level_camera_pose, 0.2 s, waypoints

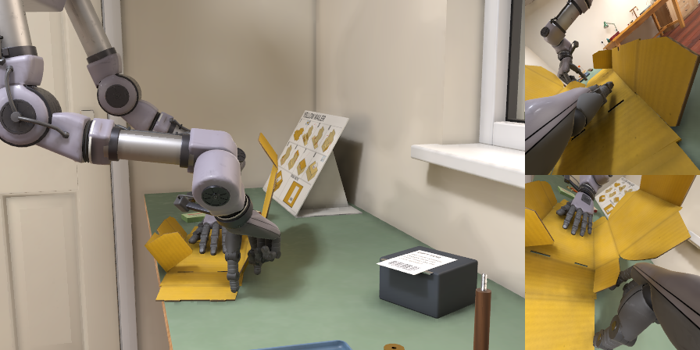R -30 352 1053, 2 100 3, 52 -4 86, 50, tips 15 2 125, 24 91 126, 5 44 75, -11 40 66, -27 38 60. L -118 416 1370, 1 97 -23, 2 23 97, 30, tips 56 -104 74, 30 -143 97, 5 -155 101, -20 -144 98, -44 -121 87. Base. Camera 1180, 0 16 99, 100 1 0
R493588513502600503552496586050t500500500i500500500m500500500r500500500l500500500 L470604592501597477502523597030t500500500i500500500m500500500r500500500l500500500 B500500500

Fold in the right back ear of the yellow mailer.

R478588513502600504548495588050m500499500r500500499l500500499 L470608595500599486500514599014i499511511m500529523r501506507l500498497
